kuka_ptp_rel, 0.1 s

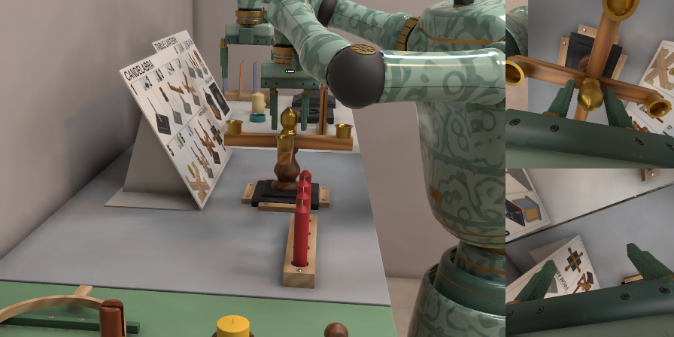R joints 129 62 -96 102 -121 125 -73, 517 -340 202, 0 0 -100, -94 34 0, 110. L joints 106 11 -75 97 -137 132 115, 483 -2 154, -1 0 -100, 98 -21 -1, 46. Torso joints 171. Base. Camera 732 1191 432, -14 -95 -29, -99 14 1

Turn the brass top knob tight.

L: PTP_REL {A1 -0.06, A2 -0.04, A3 0.09, A4 -0.06, A5 0.03, A6 -0.01, A7 0.13}
L: GRIP(6.2)
